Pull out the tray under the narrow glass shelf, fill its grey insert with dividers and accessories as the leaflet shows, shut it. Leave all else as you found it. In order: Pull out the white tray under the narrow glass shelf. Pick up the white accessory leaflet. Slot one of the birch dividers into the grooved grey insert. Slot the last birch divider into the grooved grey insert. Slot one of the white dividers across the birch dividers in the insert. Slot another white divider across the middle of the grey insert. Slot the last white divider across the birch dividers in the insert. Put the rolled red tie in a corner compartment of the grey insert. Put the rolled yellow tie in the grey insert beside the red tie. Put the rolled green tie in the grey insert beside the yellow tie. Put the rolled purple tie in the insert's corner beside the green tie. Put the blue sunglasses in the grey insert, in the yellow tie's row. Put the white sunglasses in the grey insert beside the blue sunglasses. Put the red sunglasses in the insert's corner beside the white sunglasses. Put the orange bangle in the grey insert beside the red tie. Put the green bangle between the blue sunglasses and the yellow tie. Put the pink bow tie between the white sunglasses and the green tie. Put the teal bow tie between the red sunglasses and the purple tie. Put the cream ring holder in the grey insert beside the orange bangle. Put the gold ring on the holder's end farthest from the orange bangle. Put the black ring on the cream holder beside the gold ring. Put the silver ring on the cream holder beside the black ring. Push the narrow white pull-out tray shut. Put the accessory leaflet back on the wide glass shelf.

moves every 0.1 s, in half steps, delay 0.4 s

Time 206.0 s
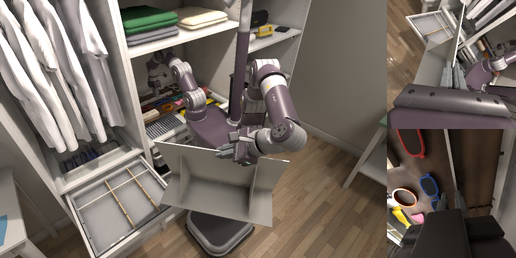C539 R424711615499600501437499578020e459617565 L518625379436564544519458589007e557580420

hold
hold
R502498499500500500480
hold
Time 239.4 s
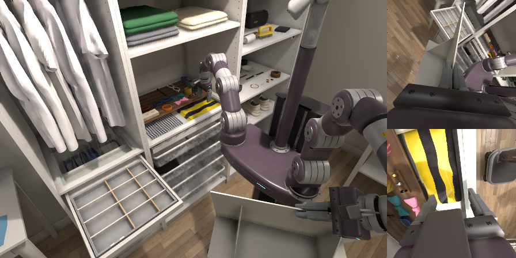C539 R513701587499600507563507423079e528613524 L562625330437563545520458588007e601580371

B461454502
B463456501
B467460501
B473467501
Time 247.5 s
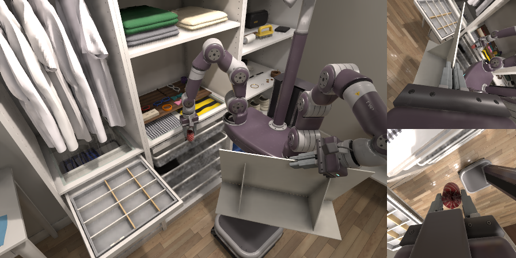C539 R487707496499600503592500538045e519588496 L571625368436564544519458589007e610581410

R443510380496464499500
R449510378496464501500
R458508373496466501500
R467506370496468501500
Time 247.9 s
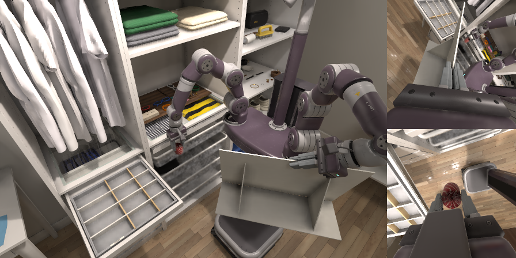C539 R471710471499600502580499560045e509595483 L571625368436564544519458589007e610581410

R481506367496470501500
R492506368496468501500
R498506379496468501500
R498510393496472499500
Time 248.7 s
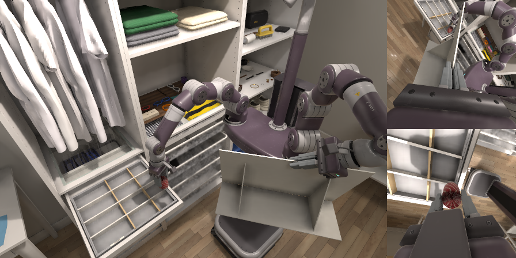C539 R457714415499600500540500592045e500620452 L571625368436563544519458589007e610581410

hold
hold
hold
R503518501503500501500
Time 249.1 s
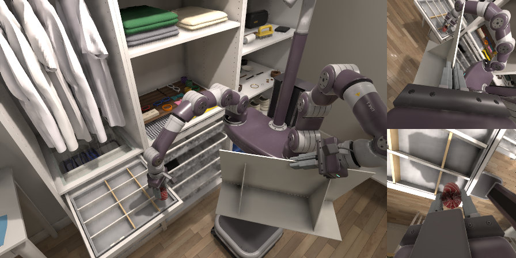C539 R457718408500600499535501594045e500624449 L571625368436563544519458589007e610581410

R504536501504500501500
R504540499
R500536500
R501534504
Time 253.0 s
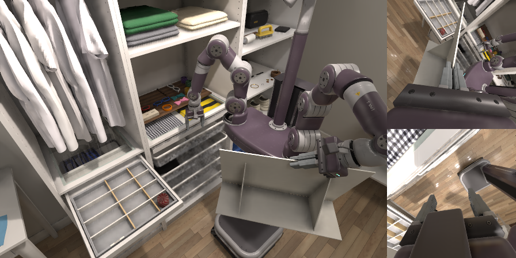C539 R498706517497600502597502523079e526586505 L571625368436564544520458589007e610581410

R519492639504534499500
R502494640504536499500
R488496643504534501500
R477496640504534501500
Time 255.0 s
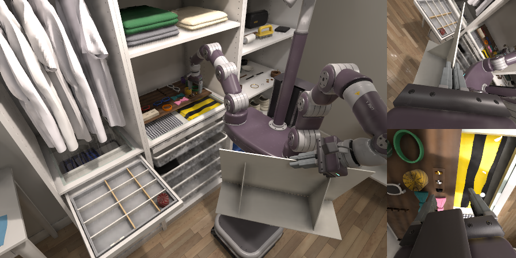C539 R497703616497600506581506441079e524611558 L571625368436564544519458589007e610581410

hold
B500496500
B498485501
B496470502
B495458503
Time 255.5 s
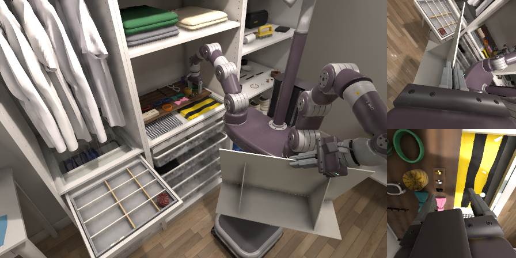C539 R497703616497600506581506441079e523611558 L571625368436564544519458589007e610581410

R493510511497500499500 B495453503
B496456503
R501496497 B497466502
B498481501
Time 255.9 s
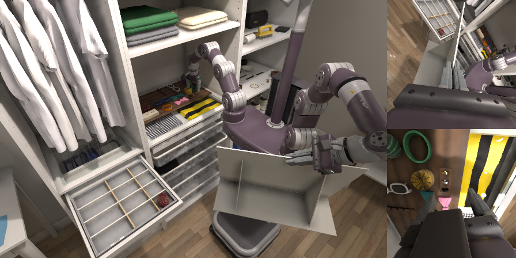C539 R491702624497600507581507442079e517612567 L566625376436563544519458589007e604580420

hold
hold
hold
hold
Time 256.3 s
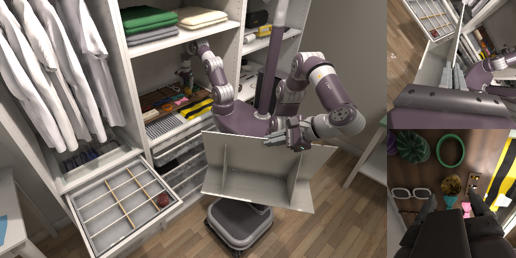C539 R480704638498600505581505442079e509612578 L557624392436564543518459589007e597581430

hold
hold
hold
hold
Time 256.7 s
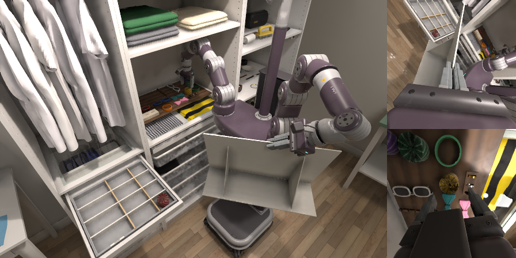C539 R481702636497600506581506442079e508612579 L559625389436563543519458589007e597581432

R507518510497500499500
R510544524492502496500
R506552519491502497500
R502542506493500498500
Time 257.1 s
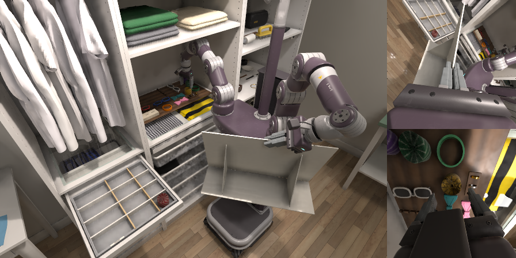C539 R481703637497600506581506442079e508612579 L558625390436564543518458589007e597581432

R501522497
hold
hold
R501498497
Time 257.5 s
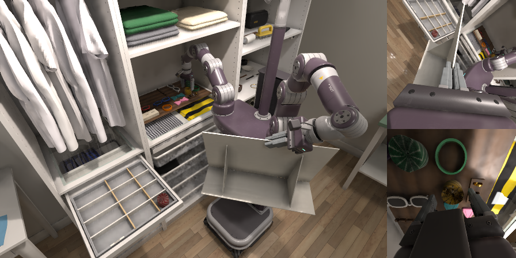C539 R482711640499600500581501441079e507620584 L558625390436564543518458589007e597581432

R500500500500500500464
hold
hold
hold
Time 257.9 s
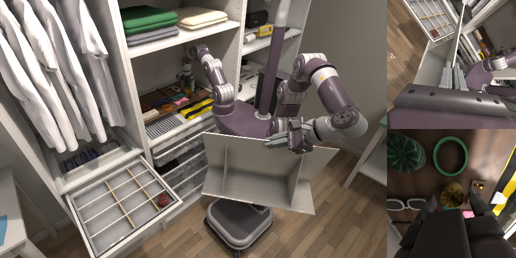C539 R482713640500600500581500442079e507622585 L558625390436564543518458589007e597581432

hold
R501500497502500499493
hold
R501500497500500500500
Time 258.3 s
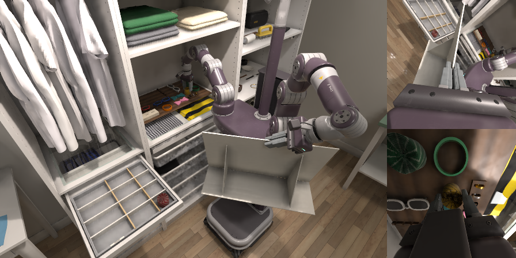C539 R482713640500600500581500442048e507622585 L558625390436564543518458589007e597581432

hold
R499496498
R499476498503500501507
R501450497507500502500
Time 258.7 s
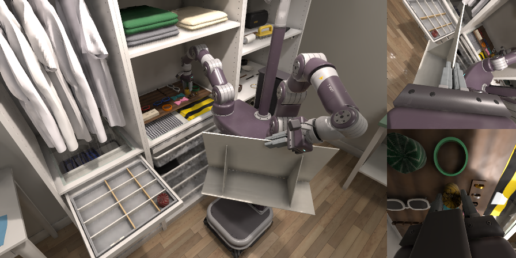C539 R482713640500600501581501442045e507622585 L558625390436564543518458589007e597581432

R509430482
R515426468
R511450475500500500500
R505480490
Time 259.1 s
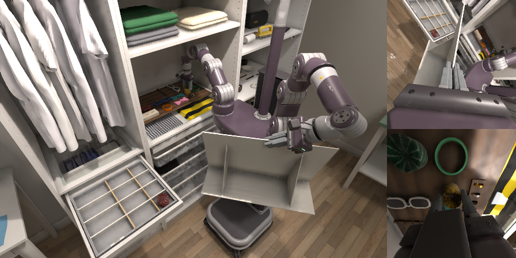C539 R482709640499600503581502442045e508618583 L558625390436564543518458589007e597581432

hold
hold
B500501500
B501509500
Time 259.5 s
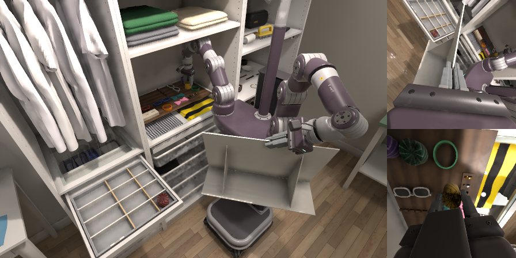C539 R484698636498600504581504442045e510609578 L558625390436563543518458589007e597581432

B503524499
B504539499
B505548498
B505548498
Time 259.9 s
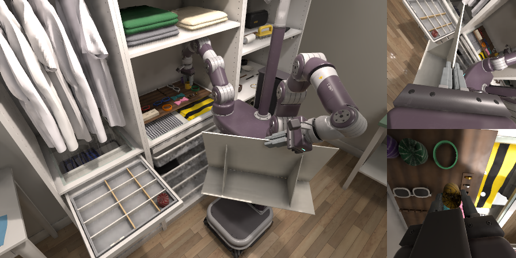C539 R484699636499600503581503442045e510609578 L558625390436564543518458589007e597581432

B505540499
B503525500
hold
hold
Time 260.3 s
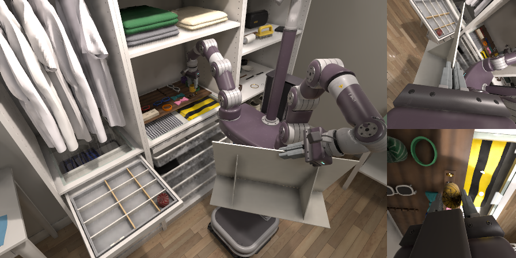C539 R495698621499600504581503441045e519608565 L568625375436563544519458589007e605581418

hold
hold
hold
hold
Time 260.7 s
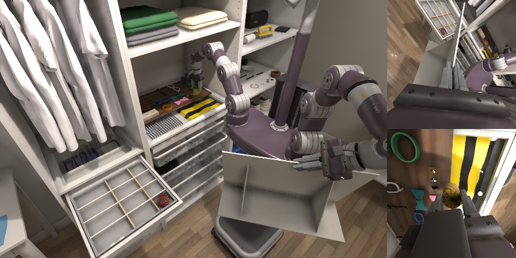C539 R499699614499600503581503441045e525610557 L572625368436564543519458589007e611580410

hold
R498502501
hold
hold
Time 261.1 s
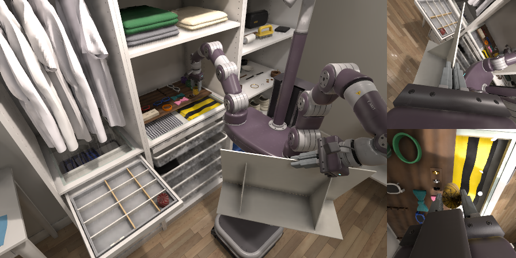C539 R500698614498600504581503441045e525609556 L572625367436563544519458589007e611581409

R536498455500488500500
R572498411500476500500
R589496391500470500500
R587496392497470499500
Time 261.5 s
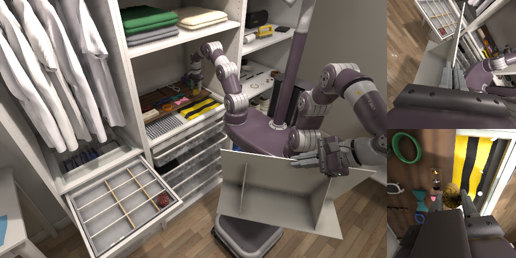C539 R499699614499600503581503441045e525609556 L572625368436564543519458589007e611581410

R582500391497470497500
R574504390497468497500
R558504382497466497500
R539504376497466497500
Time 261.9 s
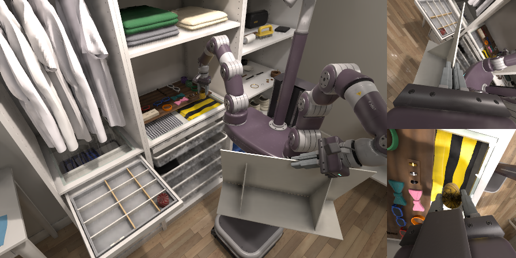C539 R513699597498600504590504456045e532598547 L572625368436563543519458589007e611581409

R512506370499464496500
R487508370499462496500
R459510374497464499500e487482447 Le499502498
R439510383496466501500e478488459
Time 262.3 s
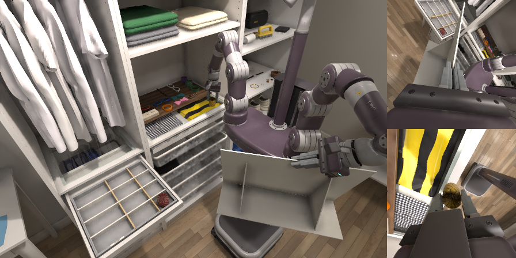C539 R527700573498600503598503478045e541589532 L572625368436564543519458589007e611581410

R425510392496468501500e469498464
R418512396496468501500e464504467
R416512397496470501500e457508470
R415512395494470502500e450508468
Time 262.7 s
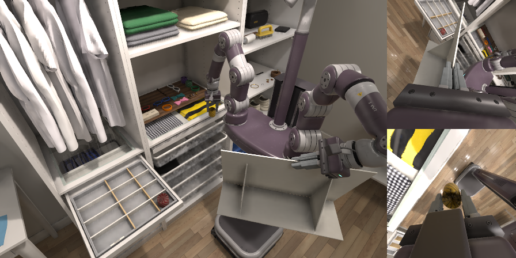C539 R522702546500600504600500505045e541584517 L572625368436563544519458589007e611581410

R415510395494470502500
R415510395496470501500
R413512396496470501500
R413512396494470502500
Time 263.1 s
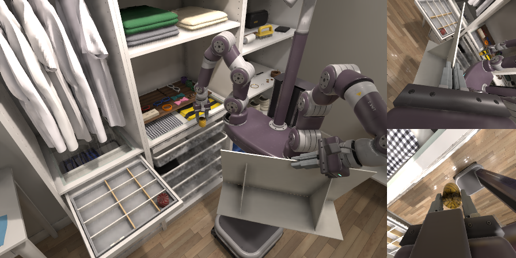C539 R505705524500600504596499527045e533584510 L572625368436564543519458589007e611581410

R414510398494470502500
R416510397496470501500
R418512396496470501500
R417512394496468501500
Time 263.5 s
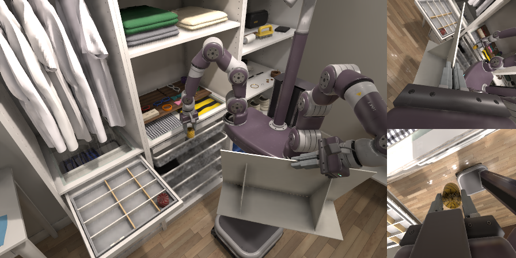C539 R487707502500600503588498548045e520588501 L572625368436563544519458589007e611581410

R421510393496466501500
R424508390498466501500
R431508386498470501500
R438508381496472501500
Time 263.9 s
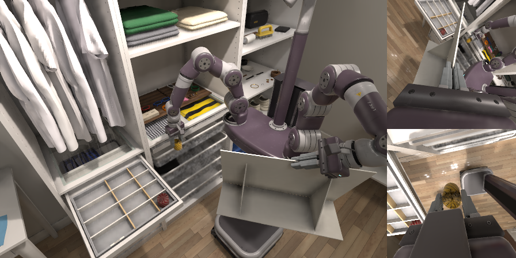C539 R469710480500600502575499566045e508594489 L572625368436564544519458589007e611581410

R450506378496472501500
R459506374496472501500
R470506382496472501500
R477508396496474501500
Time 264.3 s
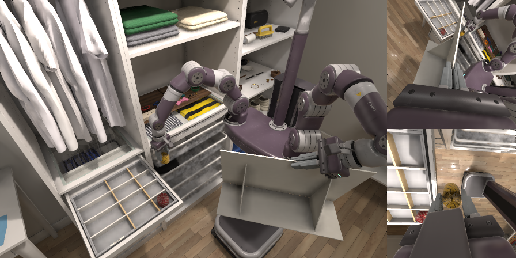C539 R453712456501600502558498582045e499604477 L572625367436564544519458589007e611581410

R486516431497484503500
R494522468
R497514490498498501500
hold
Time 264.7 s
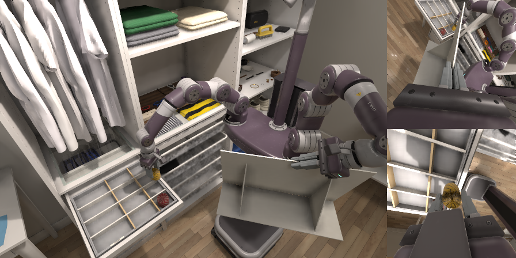C539 R445713431501600501540499592045e494616463 L572625367436564544519458589007e611581410

hold
hold
hold
hold
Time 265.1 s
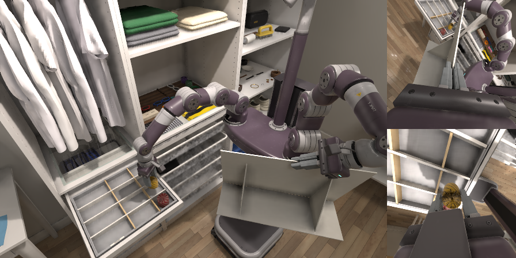C539 R443717424500600500535500594045e492624457 L572625367436563544519458589007e611581410

R503496503
hold
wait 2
R501520504498500501500
R500540506
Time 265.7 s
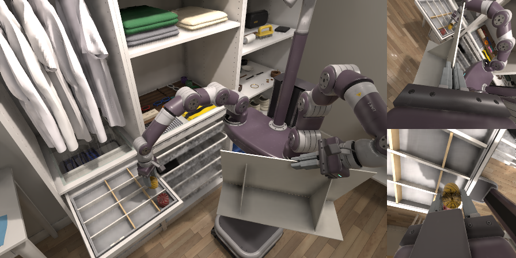C539 R444717424500600500535500594045e492624458 L572625367436563544519458589007e611581410

R500544506499500503500
R501536504
R503534503
R503532501
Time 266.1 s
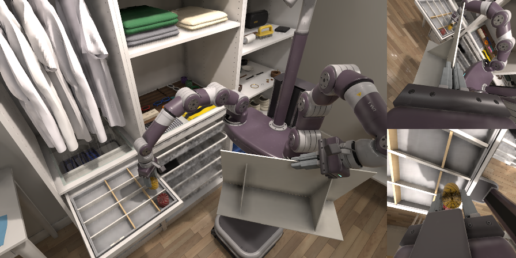C539 R444720424500600499535500594045e492625457 L572625367436563544519458589007e611581410

R501520502
hold
hold
R501498502
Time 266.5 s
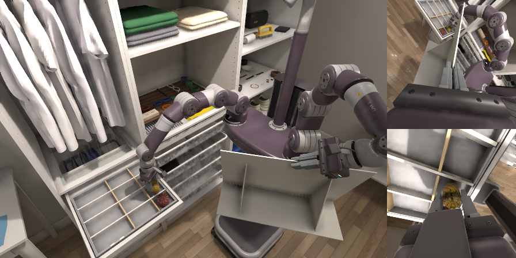C539 R444728425499600499535501594045e491630457 L572625367436563544519458589007e611581410

hold
hold
R501498502500500500519
hold
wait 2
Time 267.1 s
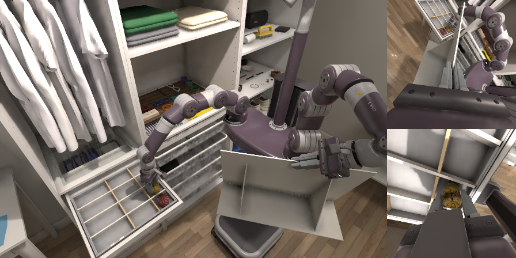C539 R444730424499600499535501594045e490631456 L572625367436563544519458589007e611581410

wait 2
R501460504
R502426514500502500500
R512428555500512500500
R524448599500522500500
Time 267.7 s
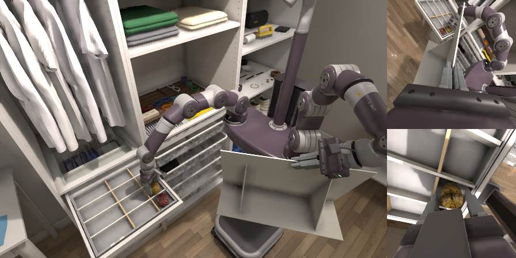C539 R443730424499600499535501594064e490632456 L572625367436563544519458589007e611581410

R534464624500528500500
R540472630501528497510
R550478629503528497500
R561482623504528499500
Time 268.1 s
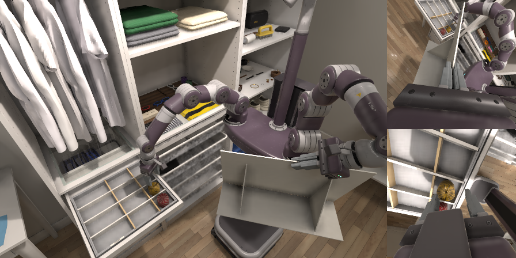C539 R445718432499600499541502591064e492621460 L572625367436563544519458589007e611581410

R570484618502530499500
R577486614502532499500
R583488612504534499500
R586490609504532499500
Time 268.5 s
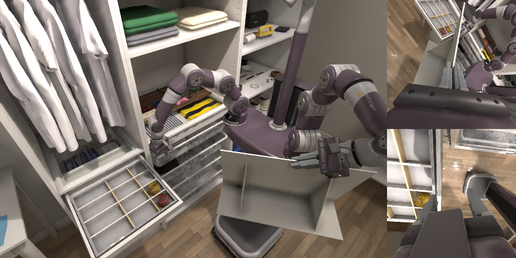C539 R454713459499600499559502581074e498606475 L572625368436564544519458589007e611581410

R589490606502530499500
R592490607502530499500
R592492607504530499500
R589492606504530499500
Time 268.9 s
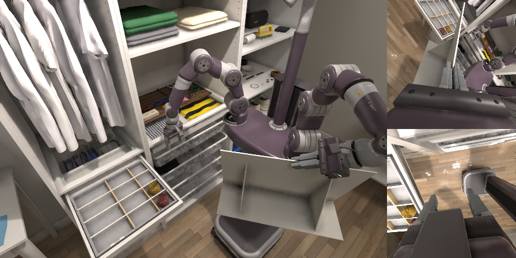C539 R470710483498600500576502565074e507596489 L572625368436564544519458589007e611581410

R588492604504530499500
R588492604502528499500
R588492604502528499500
R589490606504530499500
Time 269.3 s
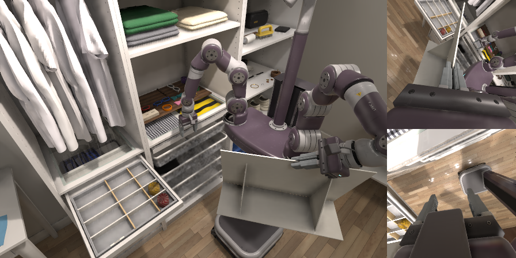C539 R492708508497600501590502544074e522588503 L572625368436564544519458589007e611581410

R591492605503530497500
R589492606503530497500
R586492609503530497500
R579492613505532496500
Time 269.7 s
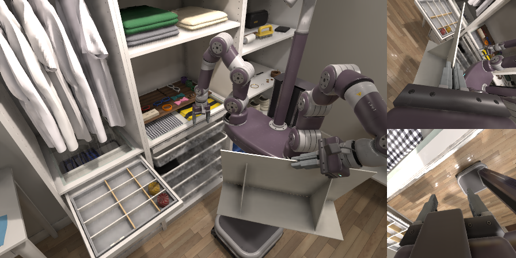C539 R508707527496600501596503527074e531586511 L572625368436564544519458589007e611581410

R564494620505534496500
R544494629503536497500
R514494632503538497500
R485494635504538499500
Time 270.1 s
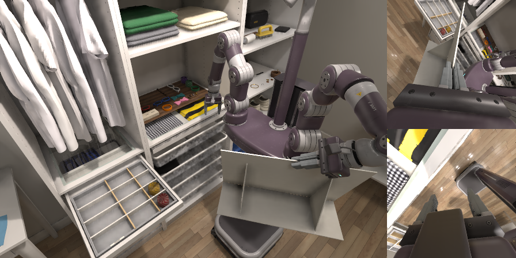C539 R526705550496600502600504505074e540585520 L572625368436564544519458589007e611581410

R457496627504534499500
R435496618504532501500
R421496612503532501500
R415498608503530501500
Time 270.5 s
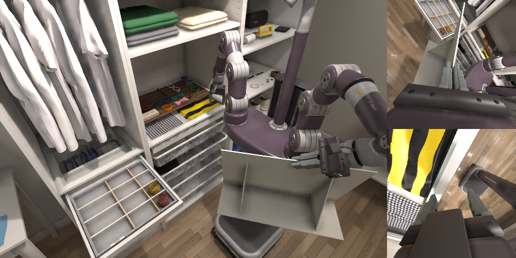C539 R533704577497600503597503478074e543589534 L572625368436563544519458589007e611581410

R413498606503528503500
R418498598503526503500
R446498562503518503500
R480500521
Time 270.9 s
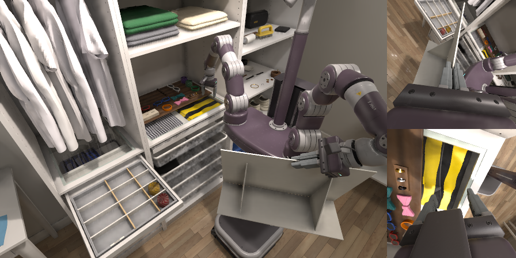C539 R519703602498600504589504455074e536598548 L572625368436564544519458589007e611581410

hold
hold
R501498497502500499500
hold
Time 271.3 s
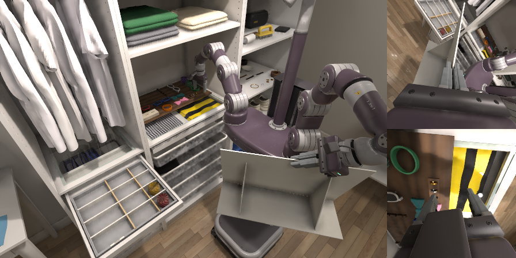C539 R505703619498600505581505441074e528611559 L572625369436564543519458589007e611581410

B499497500
B497488500
B494475500
B490463501
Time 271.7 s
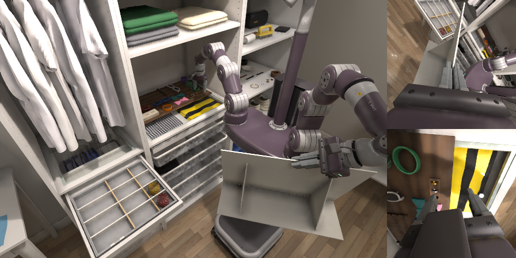C539 R505703618498600506581506442074e528611559 L572625368436564544519458589007e611581410

B487453501
B486445501
R499500504 B485441501
B484441501
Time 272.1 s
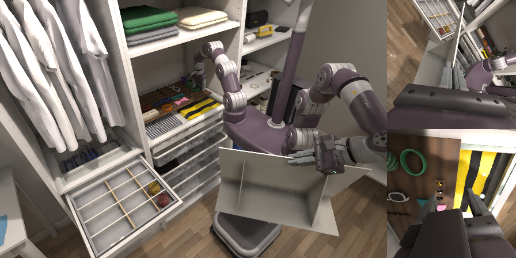C539 R503702624497600507581506442074e526611564 L570626373436563544519458589007e608581414

B485444501
B487450501
B489459500
B492470500
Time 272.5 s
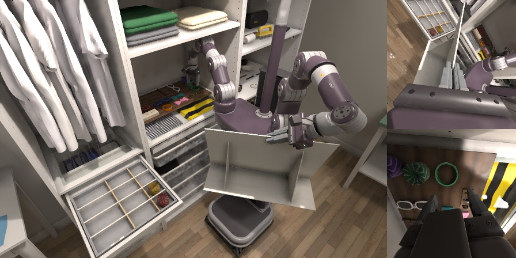C539 R491703647498600506581505442074e516611585 L559625397436564543519458589007e599581436

B496483500
hold
hold
hold
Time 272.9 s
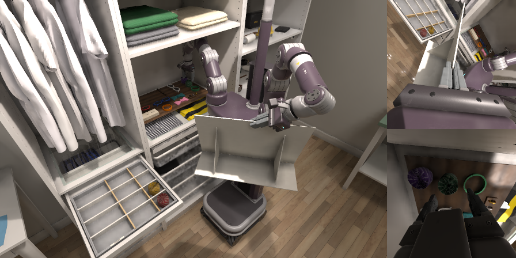C539 R482703668498600506581505442074e505610607 L550625418436564543518458589007e589581458

hold
hold
hold
hold
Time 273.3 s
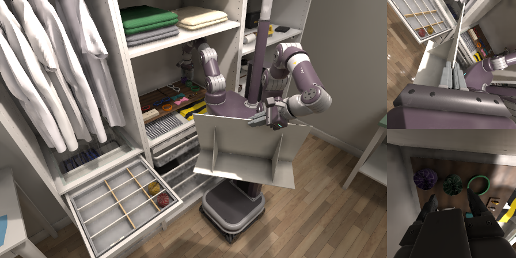C539 R482702668497600506581506442074e505610609 L550625417436563543518458589007e588581459

hold
R513520500493500498500
R518544505488502495500
R513552506491502497500
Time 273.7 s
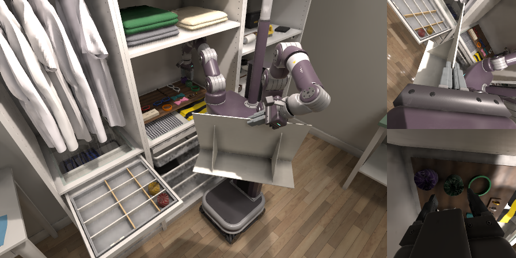C539 R481703669498600506581505442074e504611609 L549625419436564543518458589007e588581460

R505542503
R502522499
hold
hold
